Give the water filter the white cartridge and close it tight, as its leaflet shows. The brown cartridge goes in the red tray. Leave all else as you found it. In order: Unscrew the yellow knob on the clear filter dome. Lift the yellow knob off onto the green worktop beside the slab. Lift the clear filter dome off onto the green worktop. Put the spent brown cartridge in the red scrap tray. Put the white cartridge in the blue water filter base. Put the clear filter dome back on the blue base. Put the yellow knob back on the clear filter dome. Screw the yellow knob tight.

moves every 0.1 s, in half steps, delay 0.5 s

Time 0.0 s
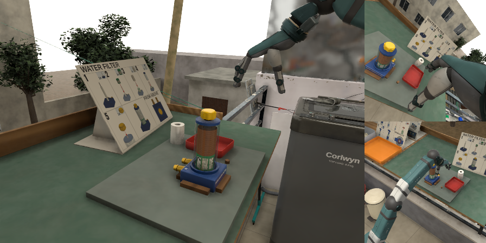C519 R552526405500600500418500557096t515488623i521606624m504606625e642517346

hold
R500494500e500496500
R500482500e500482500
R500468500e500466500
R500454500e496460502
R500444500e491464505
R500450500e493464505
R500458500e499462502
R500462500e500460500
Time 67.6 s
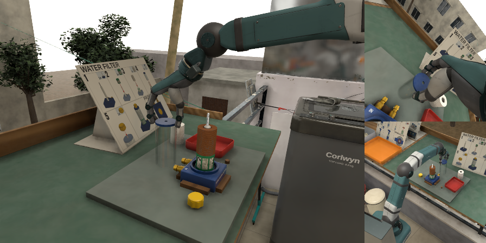C519 R492549400500600500410500543061t516508624i525584626m507584625e600491353

R566484453500496497500
R542500470
R520514485
R505514494
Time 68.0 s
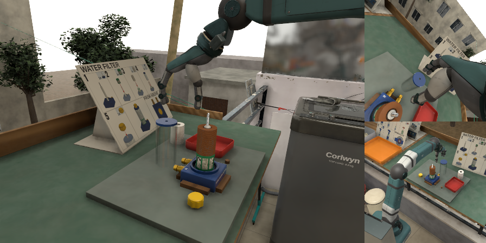C519 R504535392499600500409499542075t515502624i524591626m507591626e613484346

hold
R500500500500500500500
hold
R500502500t500505500i500497500m500495500
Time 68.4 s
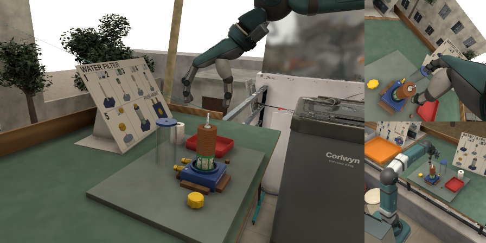C519 R518532383499600500408499540074t515502624i524591626m507591626e628480339

R500512500
R500524500t500505500m500495500
R500542500t500504500i500497500m500496500
R500552500
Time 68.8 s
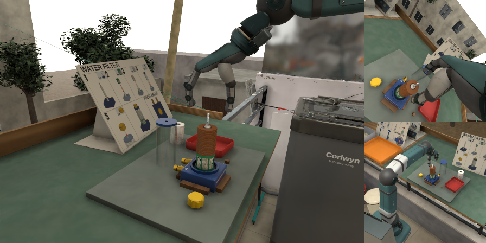C519 R519534382500600500408500540074t515502624i524591626m507591626e628480339

R500554500i500497500
R500550500t500502500i500501500m500498500
R500542500t500507500i500498500m500497499
R500530500t499500500m500501500
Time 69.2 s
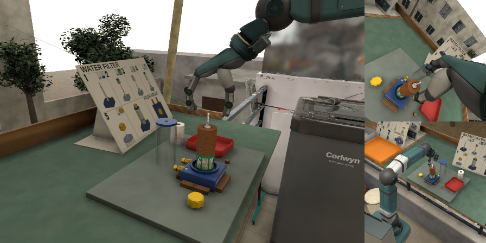C519 R519537382500600500408500540065t516507624i524588626m507586626e628480339

R500514500
Rt500496500m500502500
Rt500498500
R500500500
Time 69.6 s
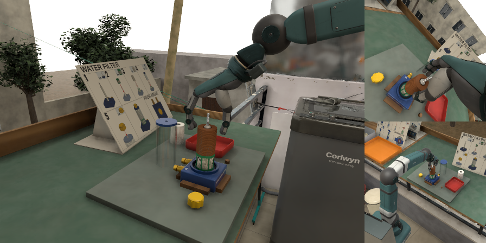C519 R519549382500600500408500540060t516510624i524586626m507583626e627480340

Rt500506500i500495500m500494500
Rt500512500i500489500m500488500
Rt500512500i500489500m500488500
Rt500511500i500488500m500489500
Rt500502499i500499499m500500499
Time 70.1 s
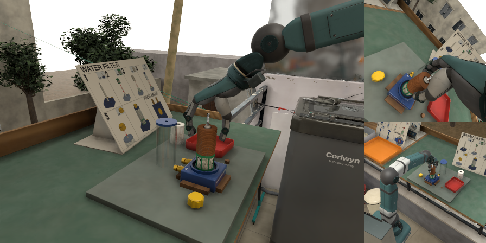C519 R519552382500600500408500540060t515510624i524584626m507584625e626480340

Rt501509498i499497499m500498499
Rt502518496i499494498m499495497
Ri499492498m499493498
R500498500t501519496i499488498m500489497
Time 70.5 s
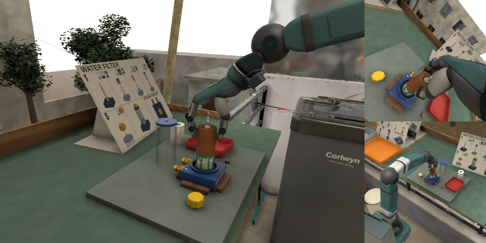C519 R519552382500600500408500540041t515519625i524575626m507574625e626480340

R500486500m500490498
R500472500i499489498
R500448500
R500428500
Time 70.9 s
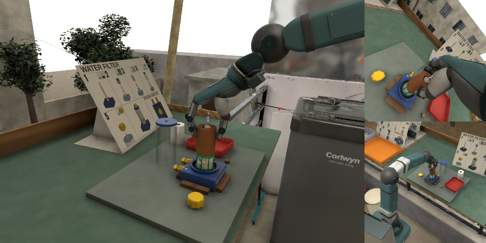C519 R519552382500600500408500540039t516520624i524574625m506574625e626480340

R502418501
R502416501
R500420503
R501430511500502500500
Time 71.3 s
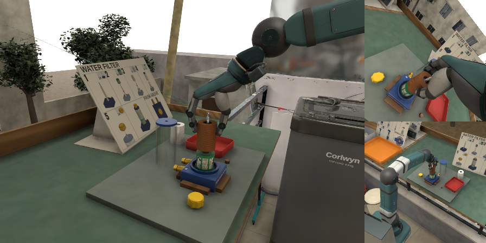C519 R519548382500600500408500540038t515520624i524573625m506573625e627480340

R505462529500506500500
R508496547500510500500
R510526564500514500500
R513548577500516500500
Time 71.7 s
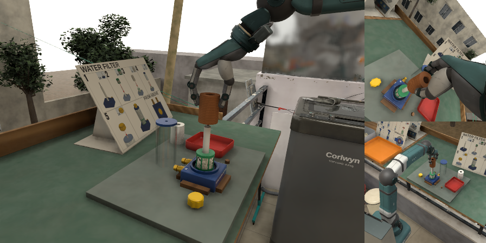C519 R519532382500600500408500540038t515520624i524573625m506573625e628480339

R513558582500516500500
R515560584500516500500
R518558583500516500500
R518558583500514500500
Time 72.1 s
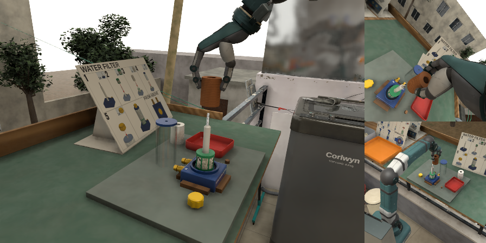C519 R520524389500600500411500545038t515520624i524573625m506573625e627480340

R517558585502514501500
R516560582502514501500
R515564568500512500500
R513566551500508500500
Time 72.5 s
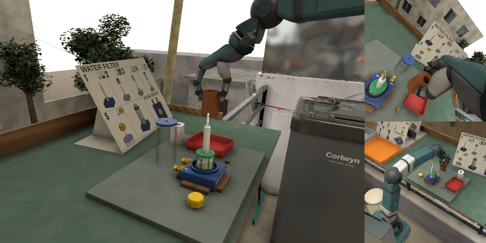C519 R523536406500600499417500555038t515520624i524573625m506573625e623481344

R508554529
R504536511
R503516502
R503504502500500500500
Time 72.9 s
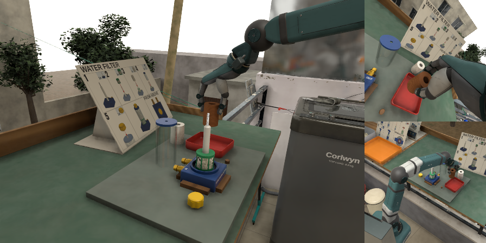C519 R526549423500600500423500564038t515520624i524573625m506573625e619483351

hold
hold
R500514500
R500530500
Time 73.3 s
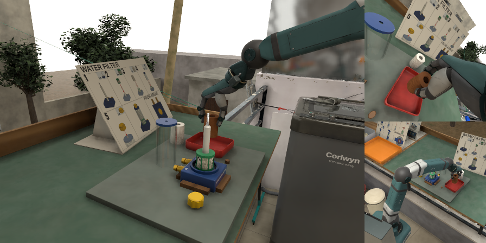C519 R527560428500600500425500566038t515520624i524573625m506573625e615485355

R500540500
R500542500
R500532500
R500520500
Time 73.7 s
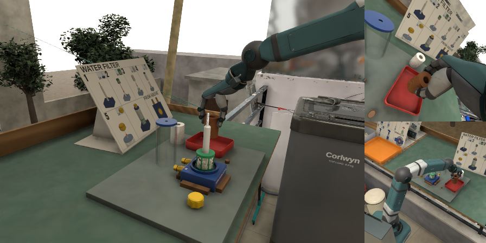C519 R527560429500600500425500566038t515520624i524573625m506573625e615485356

R501510498
hold
R500502500500500500500t500519496
hold
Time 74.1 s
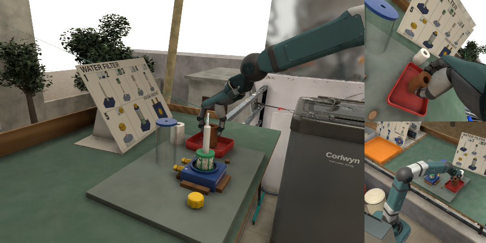C519 R527568429500600500425501566038t515520624i524573625m506573625e614486357

Rt500515497i499492499m500493498
Rt500505499i500497499m500498499
R500498500t500499500i500501500m500501500
R500488500t500497500i500503500m500503500
R500470500t501495500i500505500m500505500
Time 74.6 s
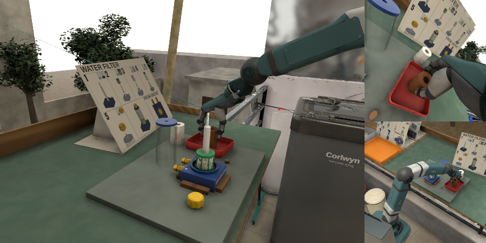C519 R527570429500600500425500566038t515520624i524573625m506573625e613487357

R496442502499502502500t501486500i500515500m500516500
R488426506498506503500t500488500i500512500m500513500
R465438515493514509500t500492500
R442462525488522516500m500502500
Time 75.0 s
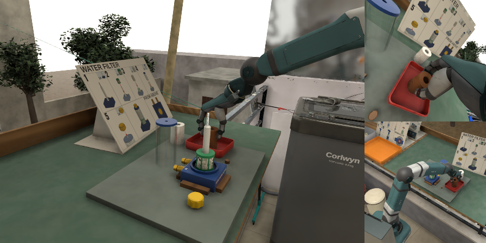C519 R527570429500600500425500566041t515518624i524574625m506574625e613487357

R425486533485528519500
R419498535483530522500
R423502533485528522500
R435506527487524520500
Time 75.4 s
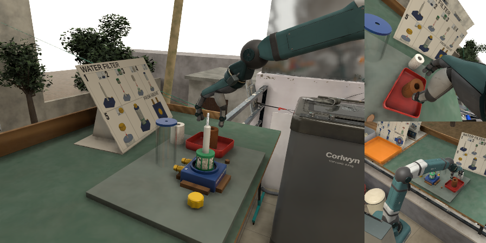C519 R526559429499600499426500568064t515507624i524587626m506587625e615486356

R458514518492516514500
R479520507497508507500
R493514502
hold
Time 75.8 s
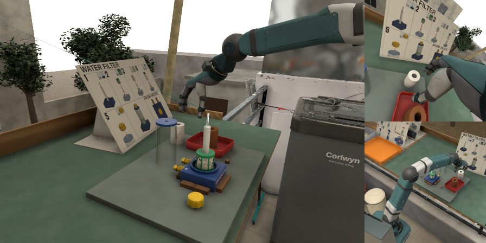C519 R509554436483598489443500582069t515505624i524588625m506589625e606492363

R500500500500500500500
hold
hold
R500514500t500504500i500496500m500496500
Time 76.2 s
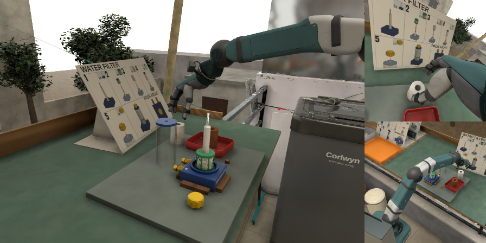C519 R500557439474595485452500588069t515505624i524588625m506589625e599497367

R501530498t500506500i500498500m500497500
R501546498t500504500i500497500m500496500
R501552498t500507500i500497500m500497500
R502548501t499500500i500499500m500499500
R502536501t500499500
R500520500
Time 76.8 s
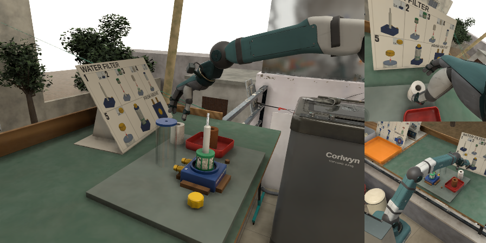C519 R500558439473595485452500588067t515505624i524588625m506588625e599497368

hold
hold
hold
Rt500512500i500488500m500488500
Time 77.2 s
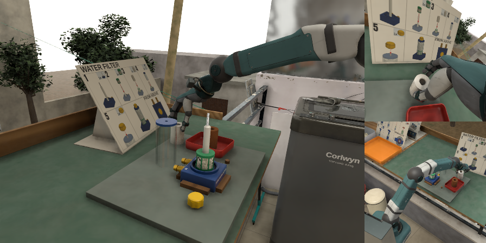C519 R500568439474595485452500588057t515512624i524584625m506584625e598498369

hold
Rt500511500i500488500m500488500
Rt500508500m500495500
Rt500503499i500498499m500499499
Rt501511498i499496499m500496498
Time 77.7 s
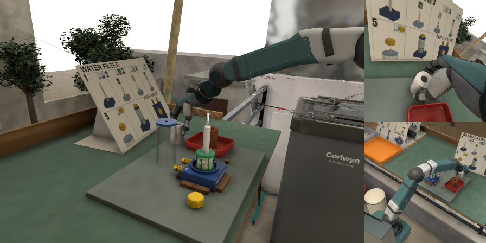C519 R500571439474595485452500588059t515510624i524584625m506584625e597499369

Rt501518496i499492498m500492497
Rt501519496
R500492500t501520495i499489498m500489497
R500478500
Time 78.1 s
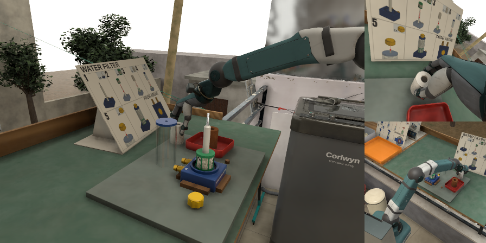C519 R500571439474595485452500588040t515518625i524573626m506574626e597499369

R502454494t502519496
R507428482
R514418460500496500500
R523424436500494500500
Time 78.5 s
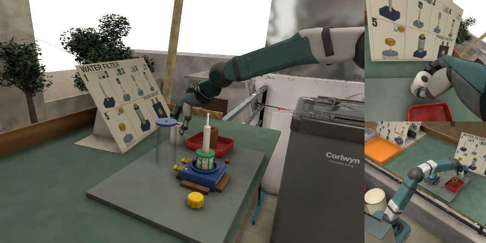C519 R500571439474595485452500588039t515520624i524573625m506574625e597499369

R527434422500492500500
R526440416498490499500
R527442412498490499500
R527442412498490499500
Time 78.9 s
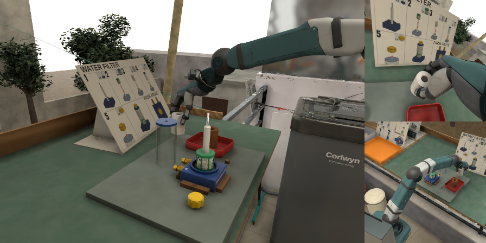C519 R501559437473595485451500587038t515520624i524573625m507573625e600496367

R528440410498488499500
R528442410498488499500
R527442412498488499500
R526442410500486500500
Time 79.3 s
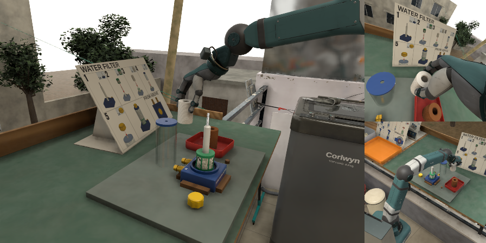C519 R507545420474595484446500584038t515519624i524573625m507573625e609488356

R522448418500488500500
R521458429498490499500
R513478449498492499500
R505502468498494499500
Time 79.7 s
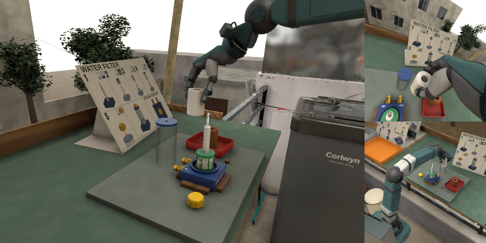C519 R514532401476595482440500580038t515519624i524573625m507573625e621482345

R501514486
hold
hold
hold
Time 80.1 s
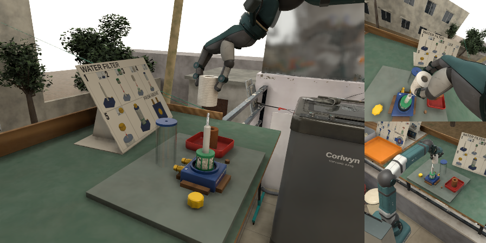C519 R519522385477595480433499574038t515519624i524573625m507573625e631479338

hold
R498510499
R500520500
R500532500
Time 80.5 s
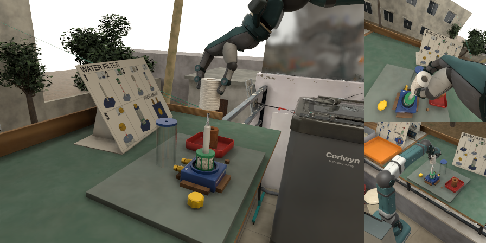C519 R519524382478595479432500573038t515519624i524573625m507573625e633479337

R500542500
R500548500
R500548500
R502546501
R502546501
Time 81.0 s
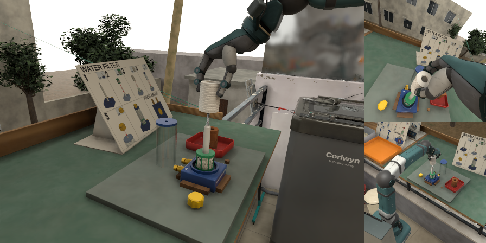C519 R519526382478595479432500573038t515519624i524573625m507573625e633479337

R500548500
R500548500
R500542500
R502534501
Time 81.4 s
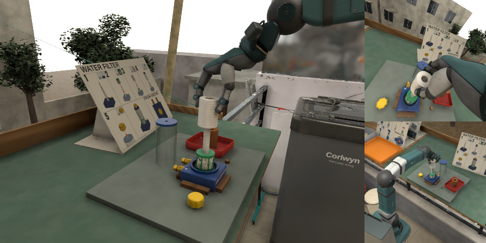C519 R519536382478595479432500573038t515519624i524573625m507573625e633479337

R502526501
R500518500
R500510500
hold
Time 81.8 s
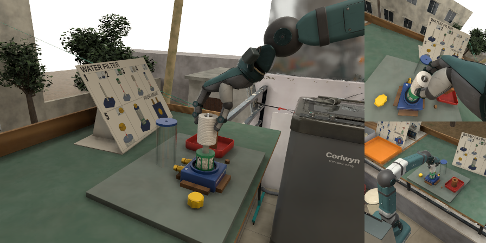C519 R519545382478595479432500573038t515519624i524573625m507573625e632479338

hold
R500502500t501510498i499495499m500495499
R500500500t499500500i499500500m500499500
R500486500t500498500i500502500m500502500
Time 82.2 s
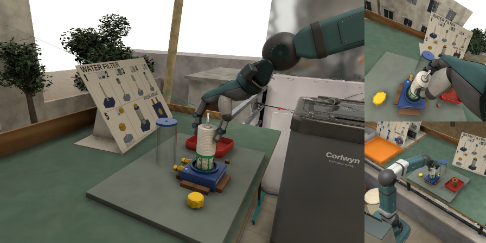C519 R519552382478595479432500573038t515519624i524573625m507573625e630480338

R500468500t500496500i500504500m500504500
R500438500t500491500i500511500m500511500
R498414503t500482500i500519500m500519500
R483414512505494497500t500485500m500515500
R461430523511486493500t500491500i500509500
R437460537517476488500t500498500
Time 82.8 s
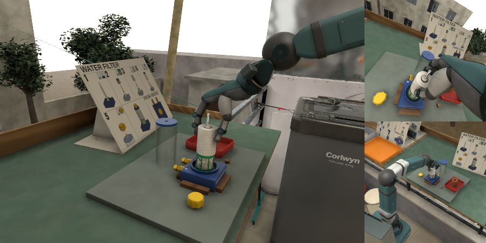C519 R519551382478595479432500573042t515517624i524574625m507574625e631480338

R421486547520470485500
R412502553522468485500
R415512552521468486500
R434536542517474488500
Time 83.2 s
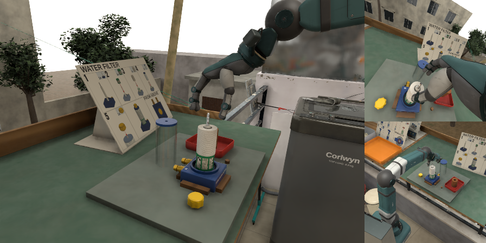C519 R518535383479596480431500572074t515502625i524591626m507591625e631479338

R453556529513482493500
R476554514507490498500
R491538505
R500520500
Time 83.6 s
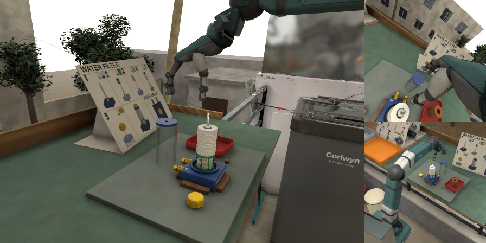C519 R503530393493599491417499556078t515500625i524594626m507593625e613484347

hold
hold
hold
R505512504t500503500i500497500m500497500
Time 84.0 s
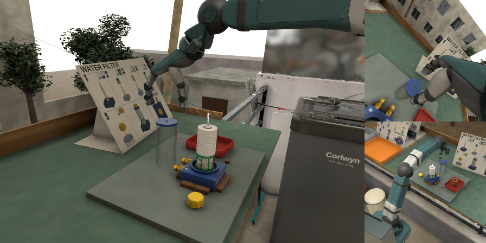C519 R492540400501600500410501543078t515500625i524594626m507593625e600491353

R506528505t500505500i500498500
R506542505500502500500t500503500i500497500
R503552502t500506500i500497500m500497500
R502548501t500499500i500499500m499500500
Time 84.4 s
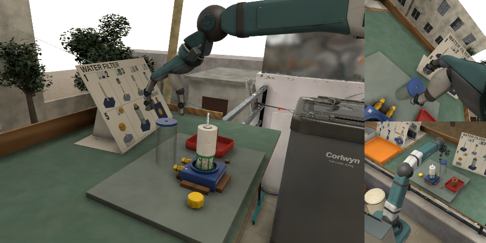C519 R492543400500600500410500543078t515500625i524594626m507593625e600491353

R502534501
R502518501m500501500
R500506500t500499500
hold
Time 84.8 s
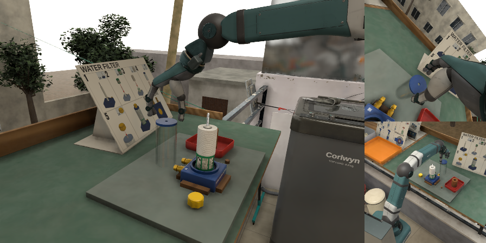C519 R493548401500600500410500544072t515504625i524591626m507590625e600491353

hold
Rt500505500i500495500m500494500
Rt500511500i500489500m500488500
Rt500511500i500489500m500488500
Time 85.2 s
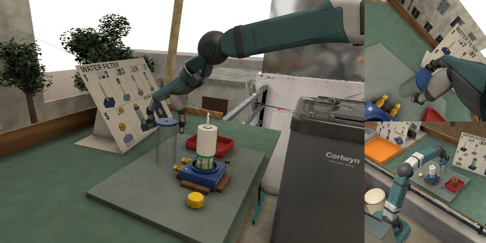C519 R493555401500600500410500544071t515504625i524590626m506590625e600491354

Rt500510500i500489500m500489500
Rt500498500i500499500m500501500
Rt500508499i499497499m500497499
Rt501519497i499493499m500492498
Rt502527495i499488498m500487497
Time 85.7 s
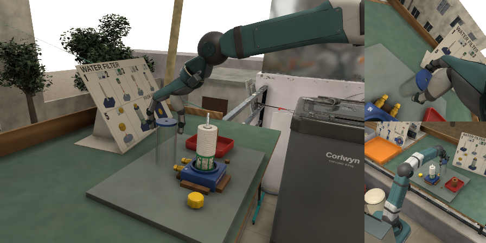C519 R493556401500600500410500544062t515508625i524585626m506585625e600492354

R500496500
R500486500t502527495i498485498m499484497
R500468500m499485496
R501440498
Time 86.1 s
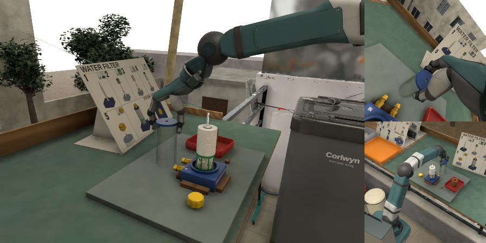C519 R493556401500600500410500544052t515512625i524580625m506580625e600492354

R501416498
R500400500
R501396498
R511398493
